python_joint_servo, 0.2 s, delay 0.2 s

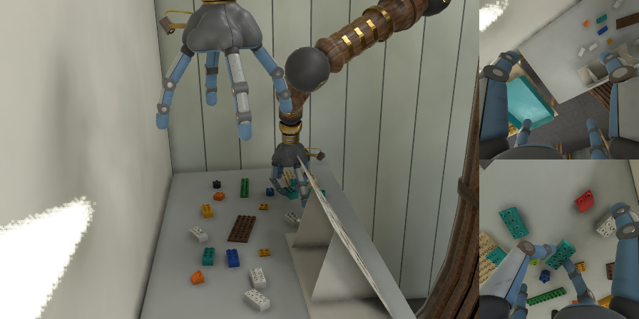R joints -19 74 131 115 126 63 70, 397 -475 59, 0 0 -100, 100 -2 0, 25, tips 0 -21 178, 126 0 171, -1 25 178, -125 0 173. L joints 32 98 -83 82 97 -98 141, 773 153 551, 0 0 -100, 0 -100 0, 195, tips 0 110 179, 110 0 179, 0 -110 179, -110 0 179. Torso joints 486. Camera 964 912 769, -25 -90 -37, -96 28 -5
right.servo_j([-0.340, 1.287, 2.291, 2.014, 2.206, 1.102, 1.225])
right.gripper.move(0.025)
right.move_thumb(0.000, -0.021, 0.178)
right.move_index(0.126, 0.000, 0.171)
right.move_middle(-0.001, 0.025, 0.178)
right.move_ring(-0.125, 0.000, 0.173)
left.servo_j([0.562, 1.715, -1.444, 1.429, 1.694, -1.714, 2.456])
left.gripper.move(0.195)
left.move_thumb(0.000, 0.110, 0.179)
left.move_index(0.110, 0.000, 0.179)
left.move_middle(0.000, -0.110, 0.179)
left.move_ring(-0.110, 0.000, 0.179)
torso.move(0.486)

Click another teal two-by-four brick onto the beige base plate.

right.servo_j([-0.289, 1.221, 2.197, 2.018, 2.199, 1.213, 0.973])
right.gripper.move(0.010)
right.move_thumb(0.000, -0.001, 0.167)
right.move_index(0.117, 0.000, 0.177)
right.move_middle(0.000, -0.005, 0.160)
right.move_ring(-0.120, 0.000, 0.176)
